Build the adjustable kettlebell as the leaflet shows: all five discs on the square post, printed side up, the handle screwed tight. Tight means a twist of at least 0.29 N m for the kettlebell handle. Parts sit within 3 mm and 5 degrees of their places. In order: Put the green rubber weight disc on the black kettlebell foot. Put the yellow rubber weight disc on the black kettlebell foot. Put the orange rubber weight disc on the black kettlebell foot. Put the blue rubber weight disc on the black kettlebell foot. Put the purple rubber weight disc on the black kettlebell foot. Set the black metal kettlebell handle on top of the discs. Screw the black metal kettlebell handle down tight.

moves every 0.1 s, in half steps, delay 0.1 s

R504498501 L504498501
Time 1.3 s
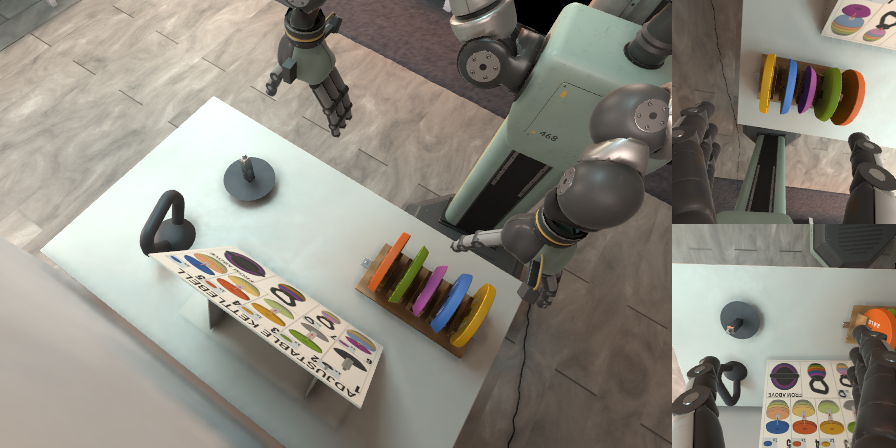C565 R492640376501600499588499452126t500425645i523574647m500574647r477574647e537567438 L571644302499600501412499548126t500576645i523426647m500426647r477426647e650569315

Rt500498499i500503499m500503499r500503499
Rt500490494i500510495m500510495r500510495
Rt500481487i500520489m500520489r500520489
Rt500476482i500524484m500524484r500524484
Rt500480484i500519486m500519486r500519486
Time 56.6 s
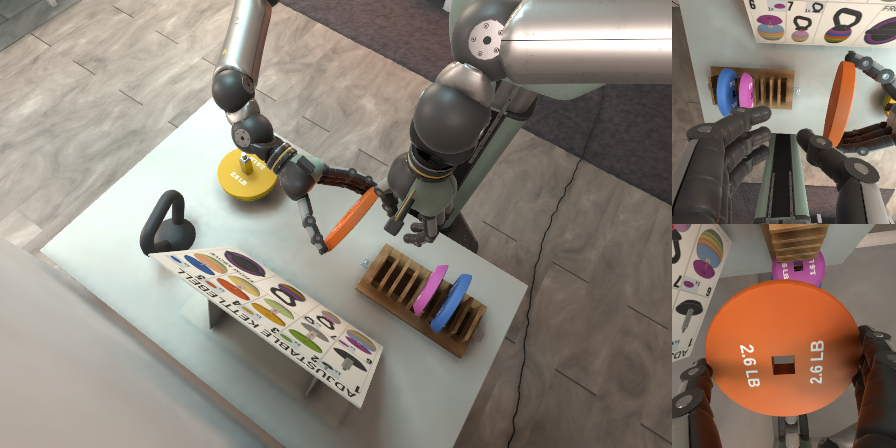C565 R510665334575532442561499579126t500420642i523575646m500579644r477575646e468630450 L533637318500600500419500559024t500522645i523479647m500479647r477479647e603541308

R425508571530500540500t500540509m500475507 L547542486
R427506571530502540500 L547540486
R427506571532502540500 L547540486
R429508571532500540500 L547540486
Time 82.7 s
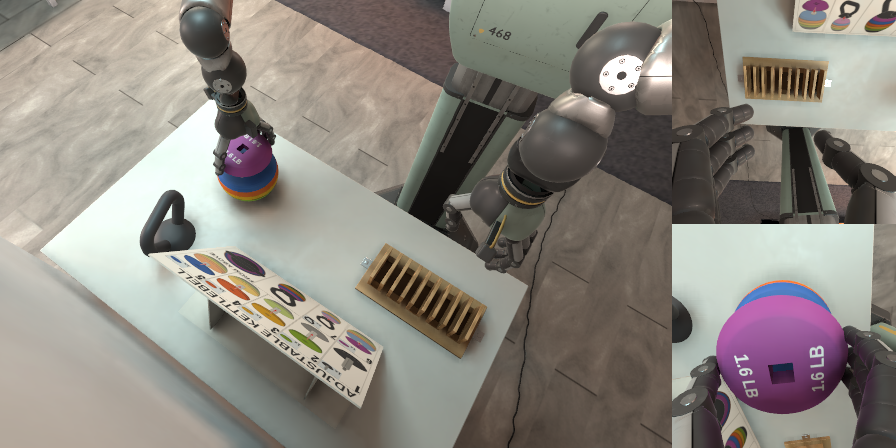C565 R456689385500600499569501573122t500428646i523563647m500568647r477564647e457593455 L558635310500600500419500559059t500540645i523462646m500462646r477463646e629537300

hold
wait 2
R502490500
R504488501
R504490501
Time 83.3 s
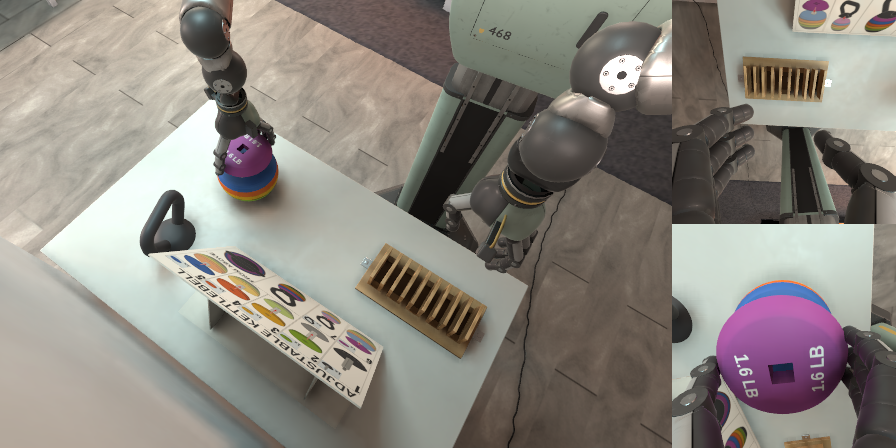C565 R456688385499600499569501573122t500428646i523563647m500568647r477564647e457593454 L558635310500600500419500559059t500540645i523462646m500462646r477463646e629537300

hold
hold
R504496503
R504500503
R504504503
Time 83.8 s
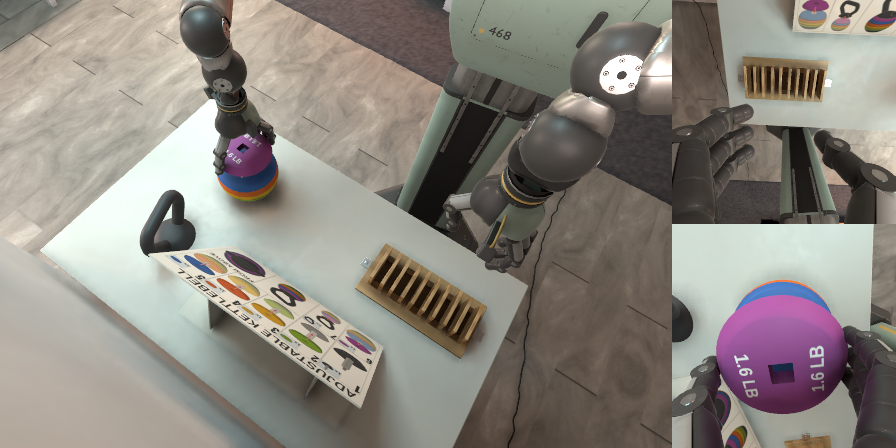C565 R456688385499600499569501573122t500428646i523563647m500568647r477564647e457593455 L558635310500600500419500559059t500540645i523462646m500462646r477463646e629537300

R504508501
R504512501500502500500
R504516503
R504516501
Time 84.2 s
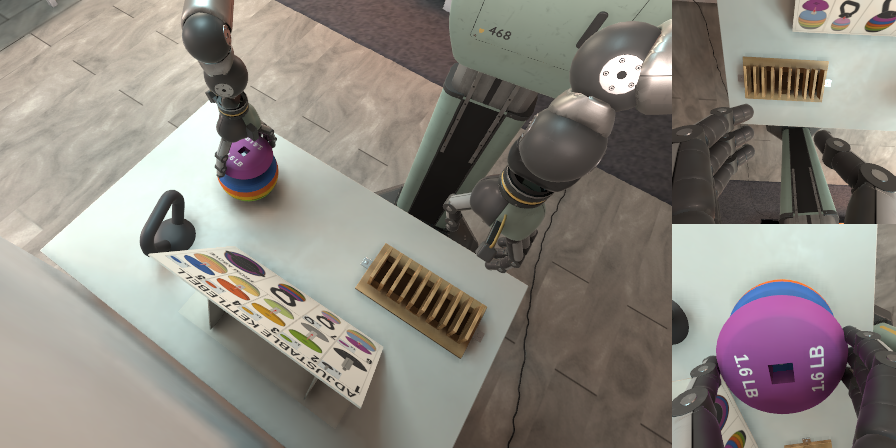C565 R456691385500600499569501572122t500428646i523563647m500568647r477564647e456592453 L558635310500600500419500559059t500540645i523462646m500462646r477463646e629537300

R502516502
R502516502
R504514501
R506512499
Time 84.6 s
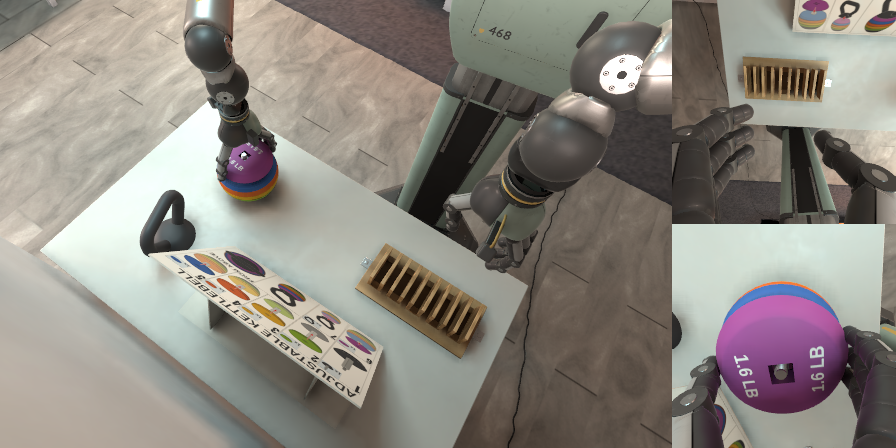C565 R456696386499600499569501572122t500428646i523563647m500568647r477564647e455589451 L558635310500600500419500559059t500540645i523462646m500462646r477463646e629537300

R506506499
R506502499500500500500
hold
hold
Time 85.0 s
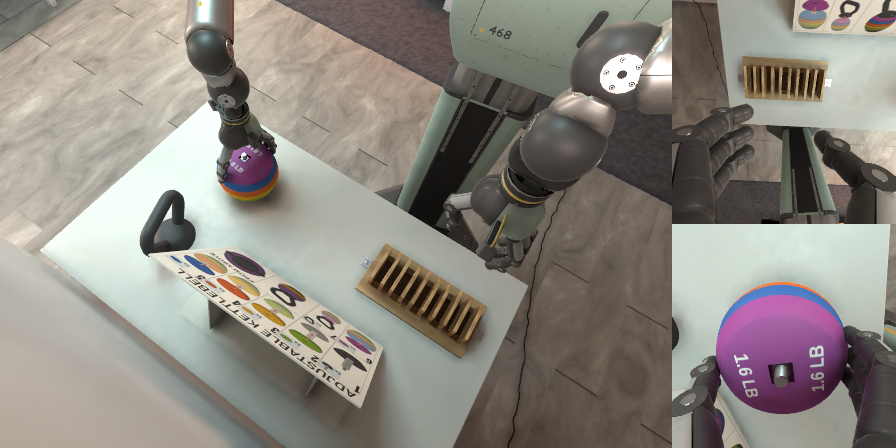C565 R456698386499600499569501572122t500428646i523563647m500568647r477564647e454588449 L559635310500600500419500559059t500540645i523462646m500462646r477463646e629537300

R506500499t500530505i500484502m500483503r500482502
Rt500510503i500495501m500494501r500494501
R506498499t500499500i500501500m500501500r500501500
R506496499
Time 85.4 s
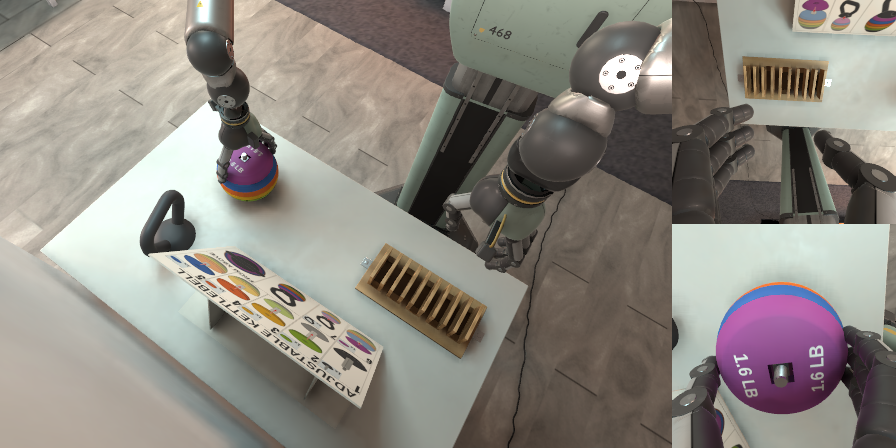C565 R456698386499600500569501572123t500427645i523563647m500568647r477564647e454588449 L558635310500600500419500559059t500540645i523462646m500462646r477463646e629537300

Ri500501500m500501500r500501500
R506496501t500499500
R504494503t500497499i500502501m500503501r500503501
R502492502t500493496i500510499m500507498r500509499
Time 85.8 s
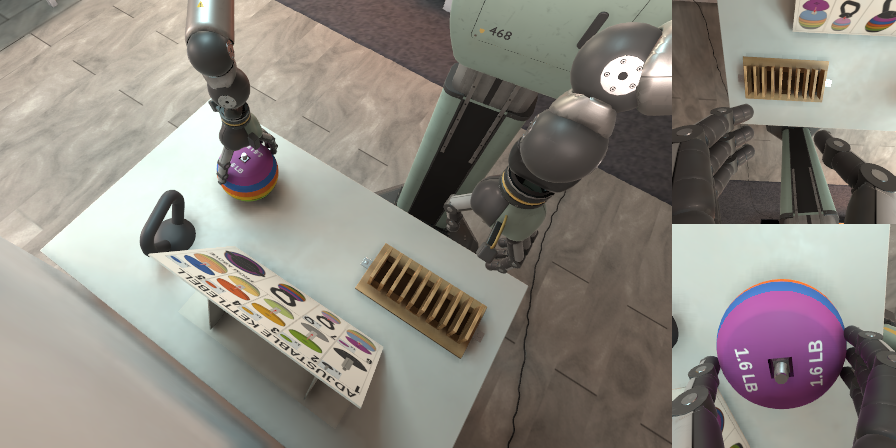C565 R456697385499600499569501572126t500425645i523565647m500569647r477566647e454588449 L559635310500600500419500559059t500540645i523462646m500462646r477463646e629537300

R502486502i500512497m500507497r500511497
R504474503i500509497
R504460501t500499499i500505498
R504452501t500501500
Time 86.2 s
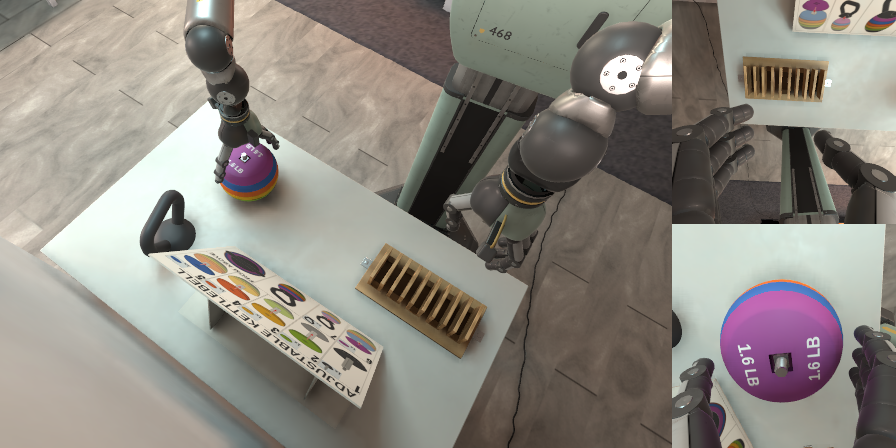C565 R456695385499600499569501572126t500419642i523576645m500576645r477576645e455590451 L559635310500600500419500559059t500540645i523462646m500462646r477463646e629537300

R504466503t500501501m500501500
hold
hold
hold
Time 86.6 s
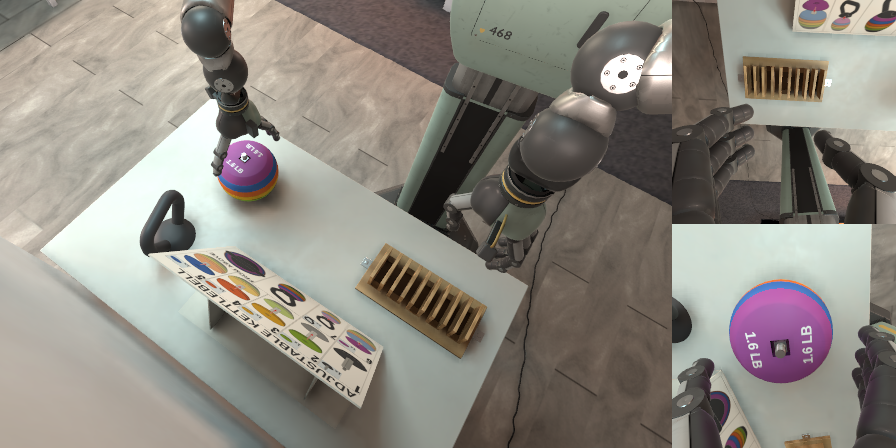C565 R456688385499600499569501572126t500420642i523578644m500578644r477578644e457593454 L559635310500600500419500559059t500540645i523462646m500462646r477463646e629537301

hold
hold
R502500502
R502502502
hold
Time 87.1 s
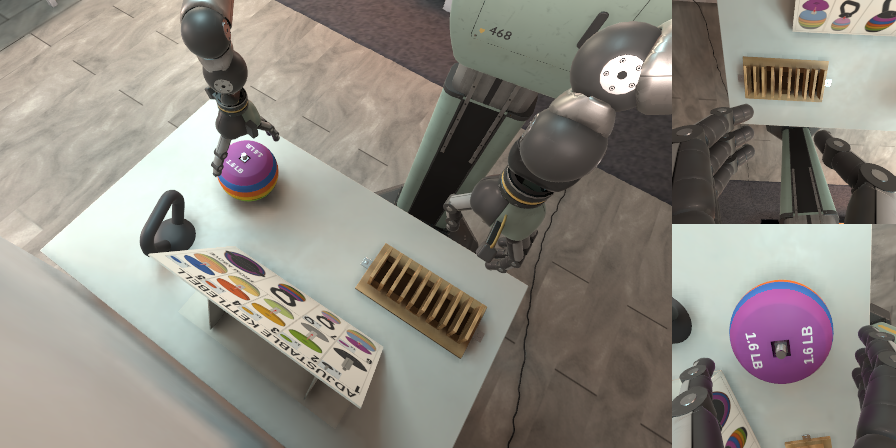C565 R456689385499600499569501572126t500420643i523578644m500578644r477578644e457593454 L559635310500600500419500559059t500540645i523462646m500462646r477463646e629537301

hold
R504486501t500502502i500499501r500501500
R502470500t500506502i500495502m500496502r500498501
R495452495500506500500t500510502i500492502m500492502r500494502
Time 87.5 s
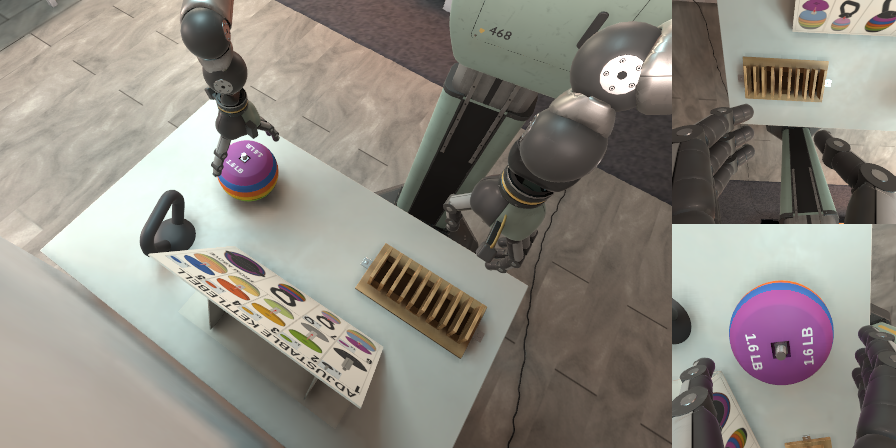C565 R456688385499600499569501572126t500420643i523578644m500578644r477578644e457593454 L558635310500600500419500559059t500540645i523462646m500462646r477463646e629537301

R488440488500512500500t500512501i500490501m500490502r500490502
R472440473500522500500t500508500i500489501m500490501r500491502
R456448460500532500500i500489500m500490500r500491501
R446458450500540500500t500505500i500489500m500490500r500490501e478428439
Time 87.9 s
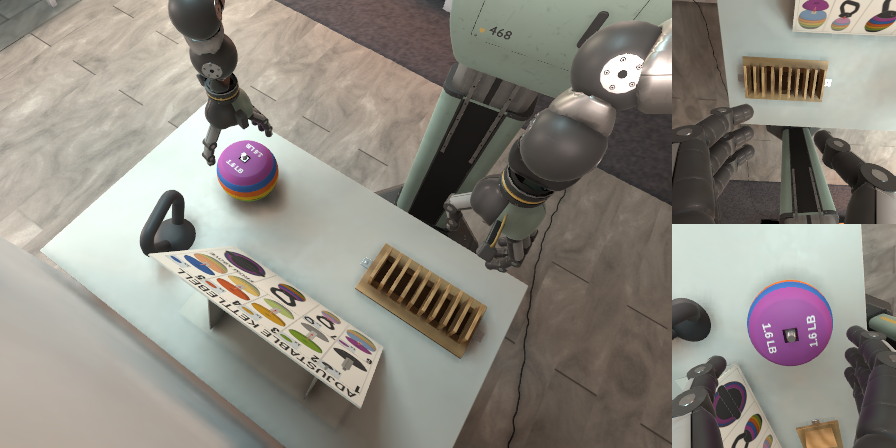C565 R452677382500600499576501565117t500432645i523567647m500568647r477569646e456591453 L559635310500600500419500559059t500540645i523462646m500462646r477463646e629537301

R440466445500544500500t500507500i500489500m500490500r500489500e483420430
R439470443500544500500t500507500i500489500m500490500r500489500e489410421
R434466444500544502500t500507500i500489500m500489500r500489500e496420418
R436466447500546502500t500507499i500489500m500489500r500489500e499440419
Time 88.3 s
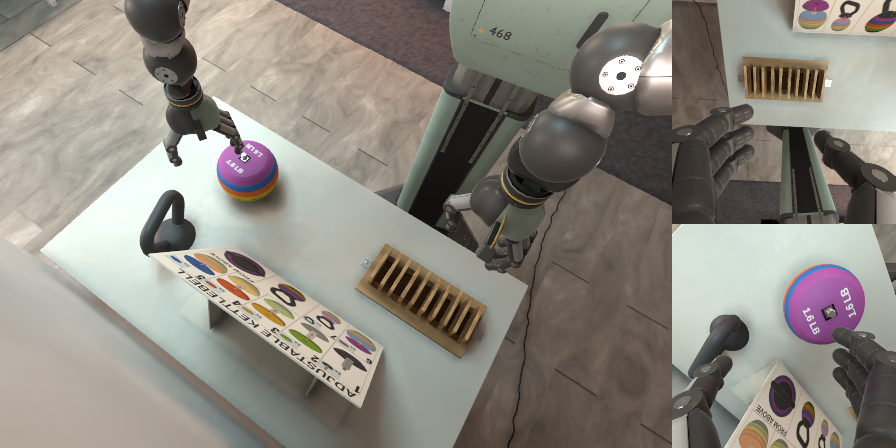C565 R439669370500600500592500539099t500439646i523553647m500555647r477557647e452574438 L558635310500600500419500559059t500540645i523462646m500462646r477463646e629537301

R438468447500544502500t500508499i500489500m500488500r500489500
R438468445498544502500t500509499i500495500m500490500r500489500
R439468443498544502500t500509500i500495500m500495500r500495500e511466413
R440470445500544500500t500510500m500497500r500495500e515470409
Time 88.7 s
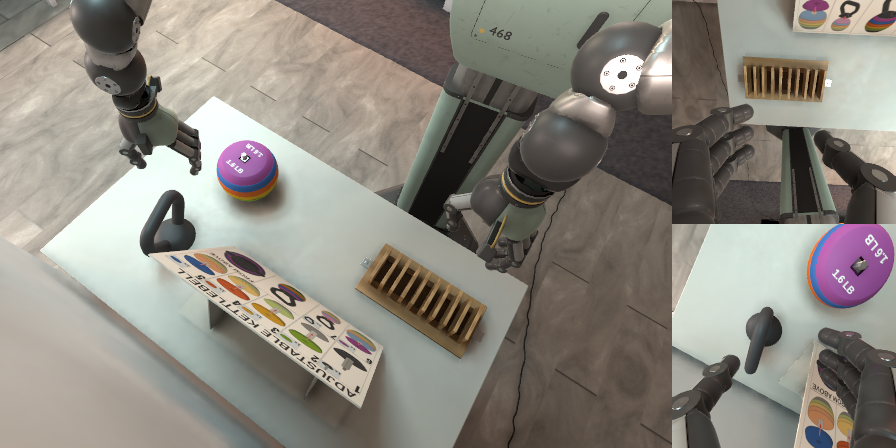C565 R425663358500600500600500506077t500447645i523541647m500542647r477544647e453563422 L559635310500600500419500559059t500540645i523462646m500462646r477463646e629537301

R446470450500540502500t500511500m500498500e512490415
R462478461500530502500t500503500i500497500m500497500r500497500
R477486478498518502500t500514499i500491499m500491499r500490499
R489490492498510502500t500502500i500499500m500499500r500499500
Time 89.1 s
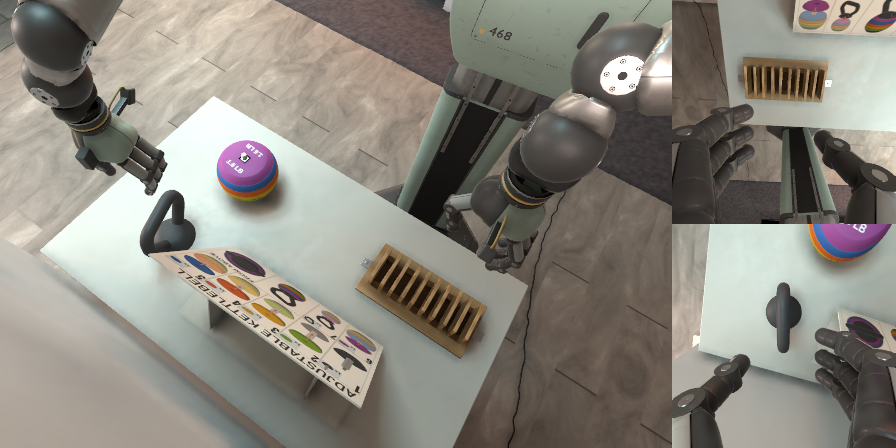C565 R412658347500600501597500475063t500457645i523537647m500538647r477539647e455560403 L559635310500600500419500559059t500540645i523462646m500462646r477463646e629537301

Rt500504500i500501500m500499500r500499500
Rt500498500i500504500m500504500r500504500
R504498501t500499500m500503500r500502500
hold
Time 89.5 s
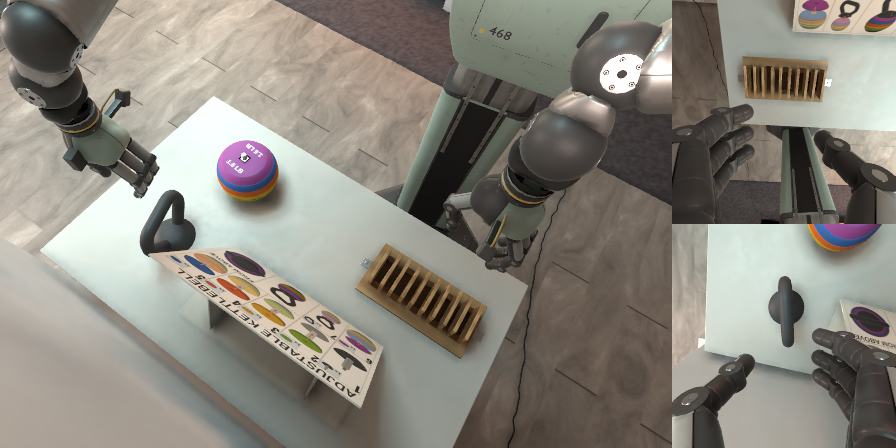C565 R411657347500600500596500473057t500461645i523536646m500536646r477536647e456560403 L559635310500600500419500559059t500540645i523462646m500462646r477463646e629537301

R504508501e502512488 L504508499e495506503
R504522503e502528490 L504524501e495522503
R504538503e502542490 L504538503e496540501
R502546502e500550490 L502548502e494550497
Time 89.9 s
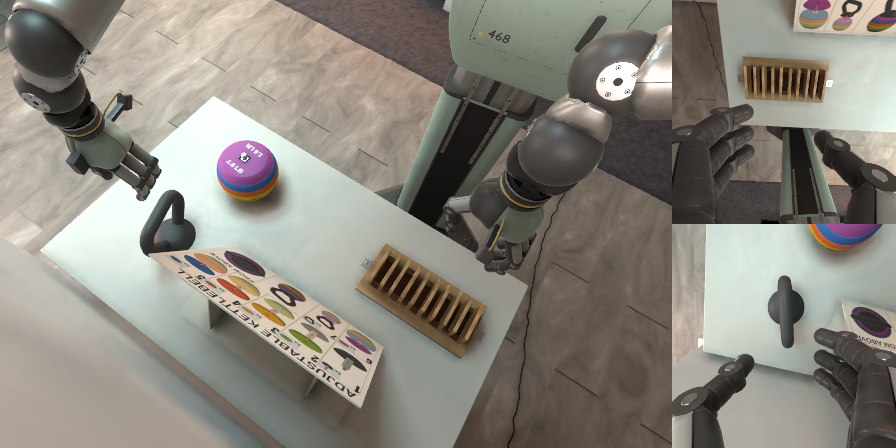C565 R411660346500600500596500473059t500461645i523538646m500538646r477538647e456562403 L559638310500600500419500559059t500540645i523462646m500462646r477463646e629539301

R502548502e500550490 L502552500e492550497
R504546503e499548492 L502548500e494548497
R504540501e501544492 L504540503e496544499
R504536503e501544492 L504536503e498542500
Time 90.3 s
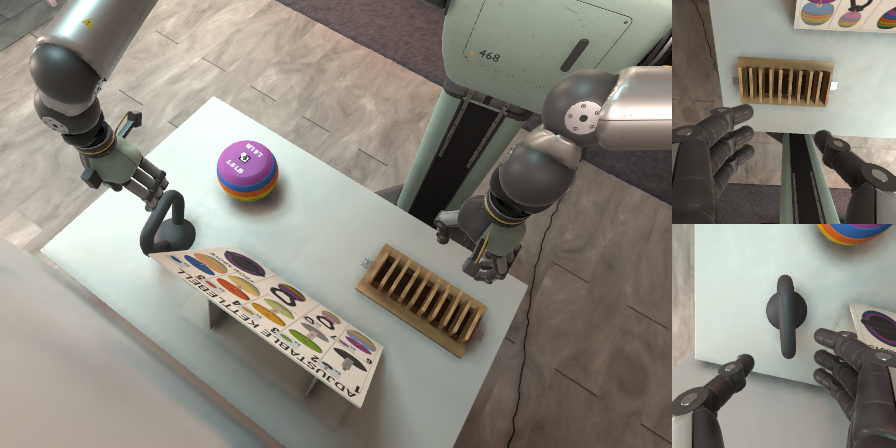C565 R411671346500600500596500473059t500461645i523538646m500538646r477538647e455572403 L558649310500600500419500559059t500540645i523462646m500462646r477463646e629549300

R504526503e503540492 L504528503e499538504
R504512501e503526492 L504514501e499522504
R504500501
L502498500
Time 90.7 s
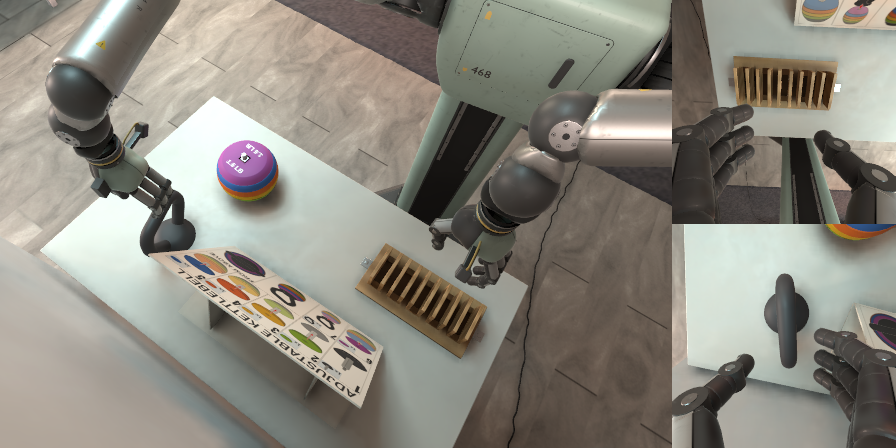C565 R411677346500600500596500473059t500461645i523538646m500538646r477538647e456580403 L559655310500600500419500559059t500540645i523462646m500462646r477463646e629557301

hold
hold
R504506503t500501500i500499500m500499500r500499500
R506516503t500505500i500496500m500496500r500496500
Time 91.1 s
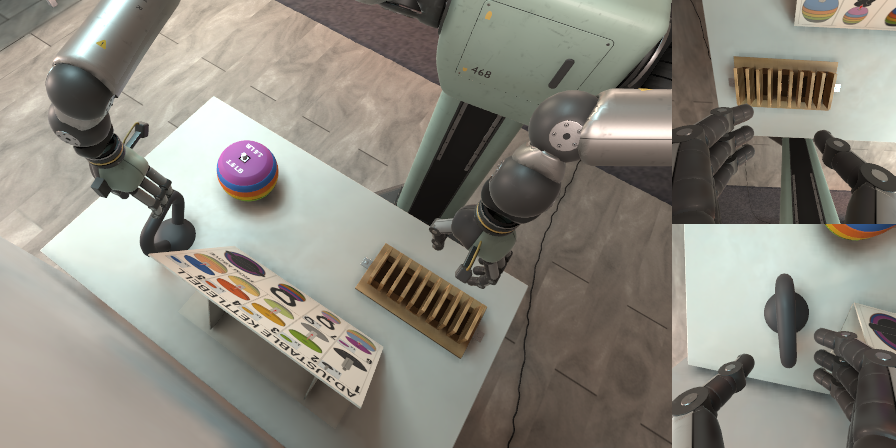C565 R411677346500600500596500473059t500461645i523538646m500538646r477538647e456580403 L559655310500600500419500559059t500540645i523462646m500462646r477463646e629556301

R508530503500502500500i500495500m500495500r500495500
R510538502t500505500i500495500m500495500r500495500
R510540502t500505500i500495500m500495500r500495500
R506536503t500505500i500495500m500495500r500495500e501510482
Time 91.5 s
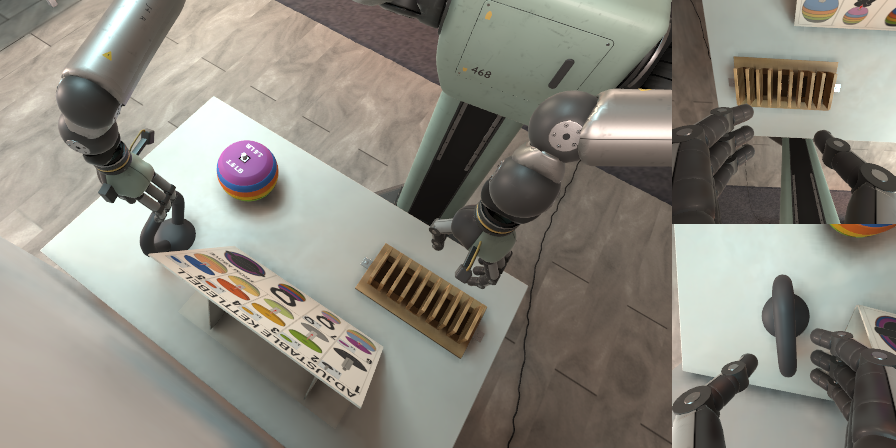C565 R412683347500600500596500472051t500465645i523533646m500534646r477533647e455583403 L559655310500600500419500559059t500540645i523462646m500462646r477463646e629556301

R504532501500500500500t500505500i500495500m500495500r500495500
R504528501t500505500i500495500m500495500r500495500
R504528503t500505500i500495500m500495500r500495500
R502524502t500505500i500495500m500495500r500495500
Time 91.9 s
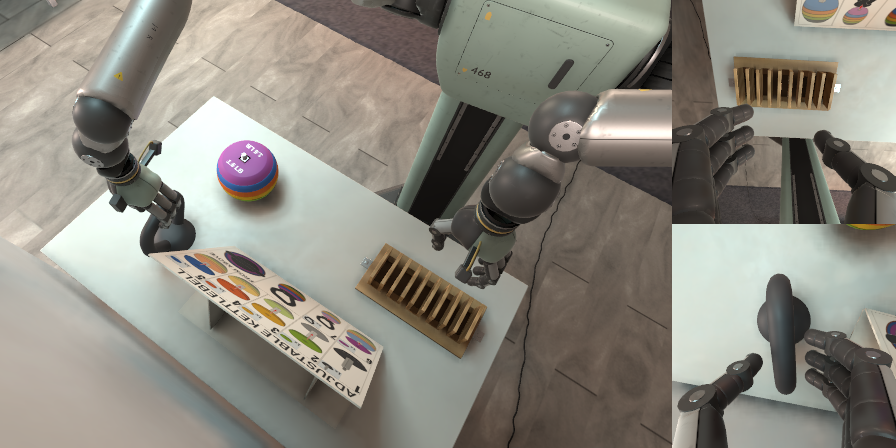C565 R412691347500600500596500472041t500470645i523528646m500528646r477528647e455585401 L559655310500600500419500559059t500540645i523462646m500462646r477463646e629557301

R502518502t500505500i500495500m500495500r500495500e503504484
R502510502t500505500i500495500m500495500r500495500e505496483
R504502501t500505500i500496500m500495500r500495500e502502486
Rt500505500i500495500m500495500r500495500
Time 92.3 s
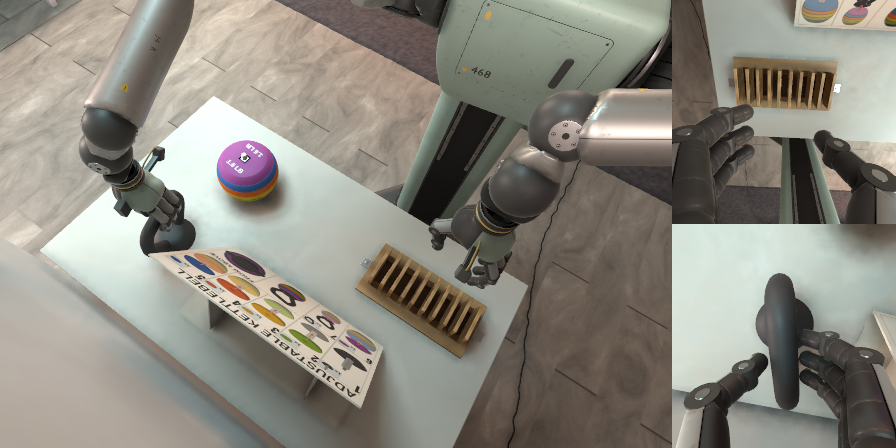C565 R412696347500600500596500472029t500475645i523522646m500522646r477522647e455586399 L558655310500600500419500559059t500540645i523462646m500462646r477463646e629556301

Rt500501500i500495500m500495500r500495500
Rt500506498i500498499m500497499r500497499
Rt500519492i500491496m500491496r500490496
Rt500531485i500485494m500485494r500484494
R502490502t500534482i500482493m500482493r500482493
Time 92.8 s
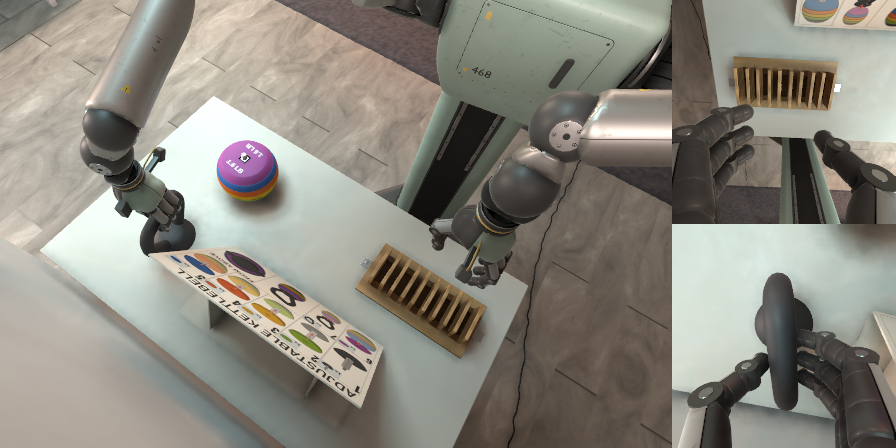C565 R412696347500600500596500472023t500478645i523519646m500519646r477519647e455586399 L559655310500600500419500559059t500540645i523462646m500462646r477463646e629556301

R504480503
R504458501m500482493r500481492
R504434499
R510410504
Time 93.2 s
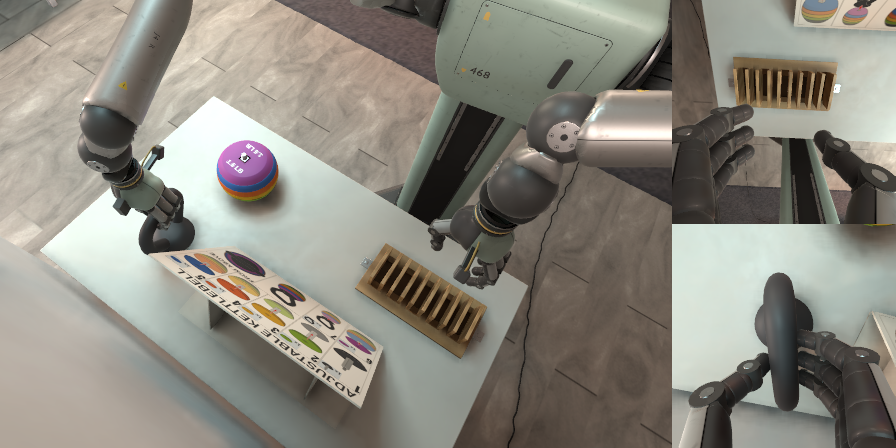C565 R412693347500600500596500472021t500480644i523519646m500519646r477518646e455584400 L558655310500600500419500559059t500540645i523462646m500462646r477463646e629556301

R515398509
R523398518500496500500
R533404530502492500500
R546412542502488500500
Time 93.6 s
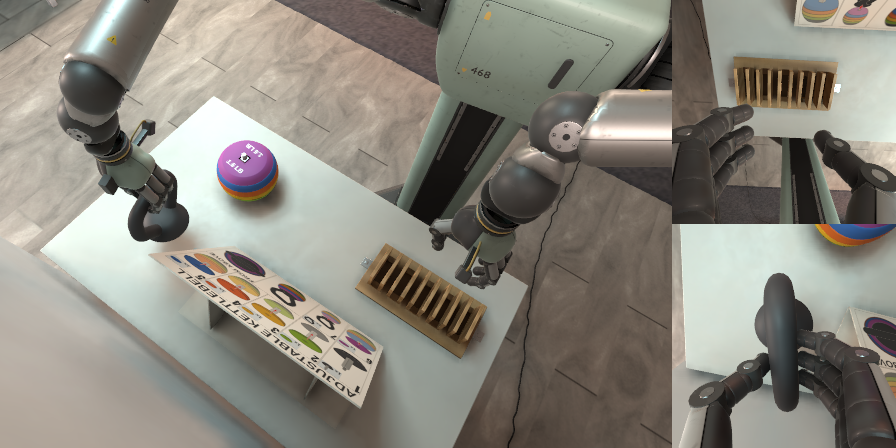C565 R415674348500600500596500473021t500480644i523519646m500519646r477518646e457574406 L559655310500600500419500559059t500540645i523462646m500462646r477463646e629556301

R556420552500486500500
R567434560500484498500e516464576
R574452567502482498500e525460571
R579470570502480500500e524470575
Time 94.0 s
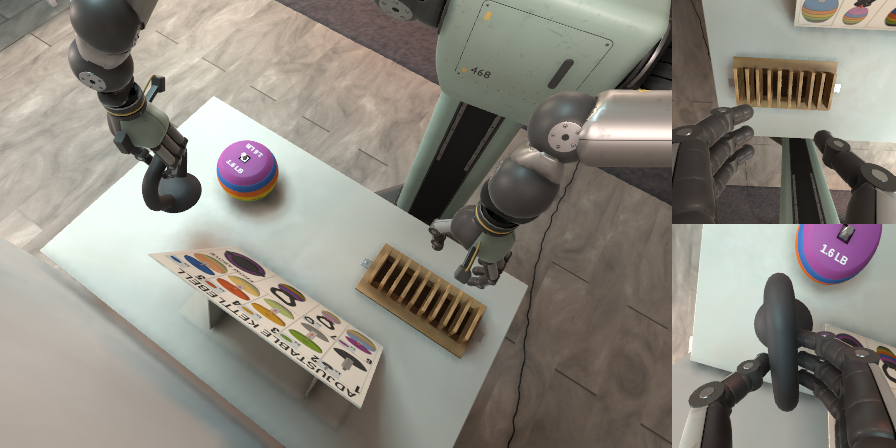C565 R426659359500600499599500483021t500480644i523519646m500519646r477518646e460565423 L558655310500600500419500559059t500540645i523462646m500462646r477463646e629556301

R581482572500478500500e527476578
R581490572500478498500e528482576
R581496572502480498500e535476567
R572502565502482498500e531482554
